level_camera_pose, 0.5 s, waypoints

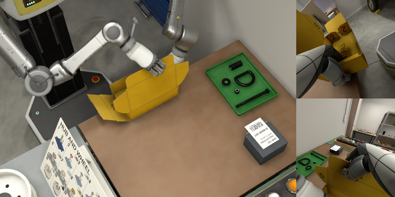R -27 1397 1020, 44 89 12, 59 -19 -79, 0, tips 17 43 133, 24 56 134, 5 54 135, -12 53 131. L -7 1625 1124, 0 100 0, 74 0 68, 16, tips 17 -37 132, 24 -67 134, 6 -71 135, -11 -87 131. Base. Camera 1646, -4 85 53, 100 5 0
R493849505544589512559481421000t500500500i500500500m500500500r500500500 L498906531500600500574500568016t500500500i500500500m500500500r500500500 B500500500

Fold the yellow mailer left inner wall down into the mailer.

Rt495537480i496479488m501490494r500496498 L498906531500600500574500568000t501474489i498519494m500513497r500508500
